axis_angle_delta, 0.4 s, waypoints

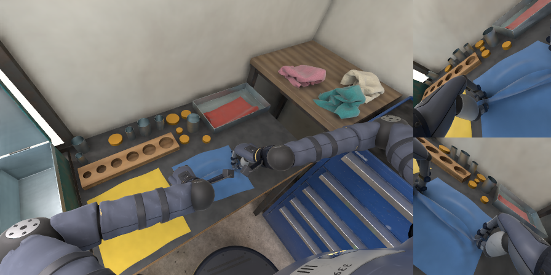R 461 -63 15, 0 7 -100, 98 20 2, 0, tips 14 40 123, 25 50 125, 6 59 123, -10 42 57, -21 40 52. L 438 135 16, 3 -5 -100, -98 -20 -1, 2, tips 16 -38 123, 23 -52 125, 7 -58 124, -10 -43 56, -22 -42 51. Base. Camera 170 213 665, 55 -26 -80, -33 -94 8

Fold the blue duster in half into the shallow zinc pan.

right position: 0.1 0.0 0.8; rotation: -0.52 -0.14 -0.84 0.1; thumb: 0.3 1.7 -0.7; index: -0.3 -0.9 -0.4; middle: 0.0 -0.4 -0.1; ring: 0.0 0.1 -0.1; little: 0.0 0.1 -0.1
left position: 0.0 0.0 0.9; gripper: 0.0; thumb: 0.1 -1.1 -0.4; index: -0.2 0.7 -0.3; middle: 0.0 0.3 -0.1; ring: 0.0 0.0 0.0; little: 0.1 0.1 0.1
base: 0.0 0.0 0.0
